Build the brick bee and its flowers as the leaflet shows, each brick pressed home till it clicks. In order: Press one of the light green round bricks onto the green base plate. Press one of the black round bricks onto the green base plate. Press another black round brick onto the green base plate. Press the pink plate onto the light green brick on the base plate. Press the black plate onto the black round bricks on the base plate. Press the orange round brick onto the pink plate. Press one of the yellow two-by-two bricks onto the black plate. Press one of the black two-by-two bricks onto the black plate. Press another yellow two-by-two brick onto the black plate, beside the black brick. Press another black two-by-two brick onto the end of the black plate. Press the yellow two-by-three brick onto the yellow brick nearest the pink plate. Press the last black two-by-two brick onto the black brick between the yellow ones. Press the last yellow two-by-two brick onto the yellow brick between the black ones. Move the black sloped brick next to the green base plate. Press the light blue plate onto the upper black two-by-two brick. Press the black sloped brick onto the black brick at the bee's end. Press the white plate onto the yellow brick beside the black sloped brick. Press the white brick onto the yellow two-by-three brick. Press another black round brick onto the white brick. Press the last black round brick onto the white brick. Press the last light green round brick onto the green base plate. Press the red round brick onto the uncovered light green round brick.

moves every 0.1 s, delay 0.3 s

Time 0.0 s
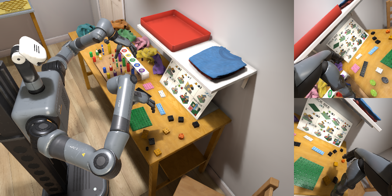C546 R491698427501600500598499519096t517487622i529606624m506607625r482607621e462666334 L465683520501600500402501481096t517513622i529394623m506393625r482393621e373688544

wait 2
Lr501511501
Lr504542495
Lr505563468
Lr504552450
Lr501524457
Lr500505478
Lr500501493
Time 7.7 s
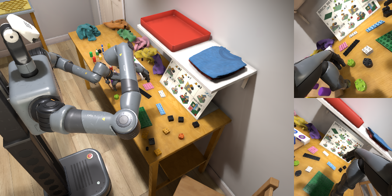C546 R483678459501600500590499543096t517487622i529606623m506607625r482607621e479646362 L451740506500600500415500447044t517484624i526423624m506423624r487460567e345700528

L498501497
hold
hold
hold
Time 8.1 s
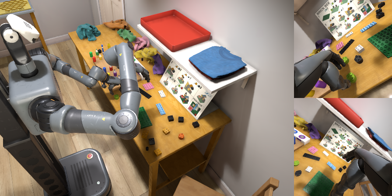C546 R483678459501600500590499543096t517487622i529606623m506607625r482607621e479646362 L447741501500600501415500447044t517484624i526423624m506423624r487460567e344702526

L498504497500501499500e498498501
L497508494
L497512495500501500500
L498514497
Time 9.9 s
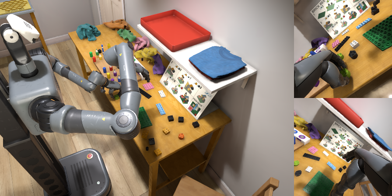C546 R483678459501600500590499543096t517487622i529606623m506607625r482607621e479646362 L446749499500600500413500451026t517475624i525432625m506432625r487460567e342703525

L500498500t502475491i499514496r500500497
L501490498t502475491i499515496m500515495r500500497
L504482494
L512479483500501500500r500500497
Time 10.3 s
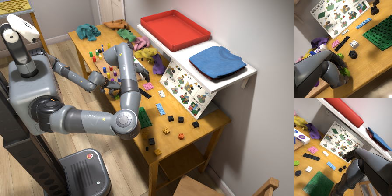C546 R483678459501600500590499543096t517487622i529606623m506607625r482607621e479646362 L446749499500600500413500451023t517471623i526431624m506431624r487460564e342702525

L520481472500503500500e533511495
L525488464500504500500e541514490
L528495459500504500500t504474490r500499497e544515485
L529501457500504500500e544514481
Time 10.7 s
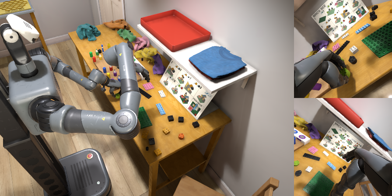C546 R483678459501600500590499543096t517487622i529606623m506607625r482607621e479646362 L450742494500600500413500452023t516471623i525432624m506432624r487460560e346704525

L528504459500504500500
L526505462499503500500
L524505466499503500500r500498499
L518504474
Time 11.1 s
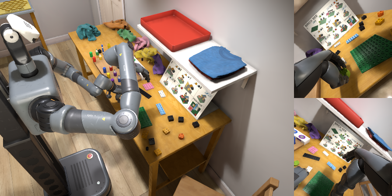C546 R483678459501600500590499543096t517487622i529606623m506607625r482607621e479646362 L463741474500600501409500458023t517471623i525432624m506432624r487459557e369711517

L512503482500501499500
L506501491500501499500
L502500497
hold
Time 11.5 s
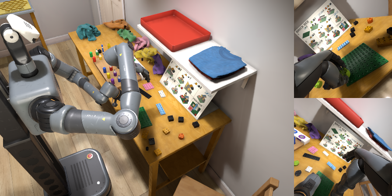C546 R483678459501600500590499543096t517487622i529606623m506607625r482607621e479646362 L472743463500600500408500460023t517471623i525432624m506432624r486457556e380713509

hold
hold
L500504501500501500500
L501508502
L501509502500501499500
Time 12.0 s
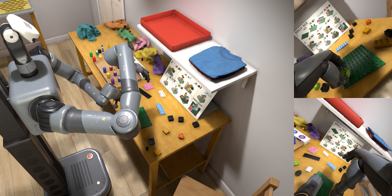C546 R483678459501600500590499543096t517487622i529606623m506607625r482607621e479646362 L472743462500600500408500461023t517471623i525432624m506432624r486457556e380713509

L500509501e498499503
L500506500
L500502500
hold
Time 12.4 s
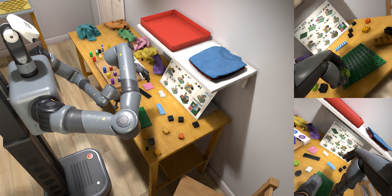C546 R483678459501600500590499543096t517487622i529606623m506607625r482607621e479646362 L472747462501600500408501462023t517471623i525432624m506432624r486457556e379713509

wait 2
L500501500
L500503500500500499500
L500508500
L500513501
L500513501
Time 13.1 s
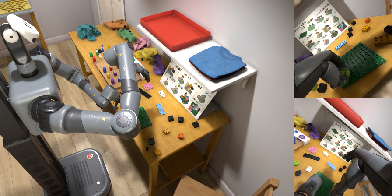C546 R483678459501600500590499543096t517487622i529606623m506607625r482607621e479646362 L473747462501600500408501462023t517471623i525432624m506432624r486457556e379713510

L500510500
L500506500
L500501500
L500501500
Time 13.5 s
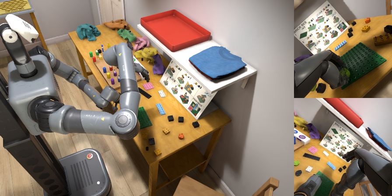C546 R482678459501600500590499543096t517487622i529606623m506607625r482607621e479646362 L473748462503600500408503462023t517472623i525433624m506433624r486457556e378714509

L500501500
hold
hold
R512496493500498500500 L500500500t502479493i499510497m500510496
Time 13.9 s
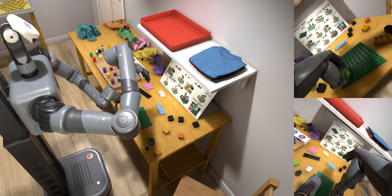C546 R483678459501600500590499543096t517487622i529606623m506607625r482607621e479646362 L473748462502600500408502462023t517472623i525433624m506433624r486457556e378714509

R525491485500496500500 Lt501493498i500503499m500503499
R535490477500493500500 L500500500t500501500i500499500m500499500
R542491474501490500500 Lt500501500i500499500m500499500
R544492473501489501500 Lt500501500i500498500m500498500
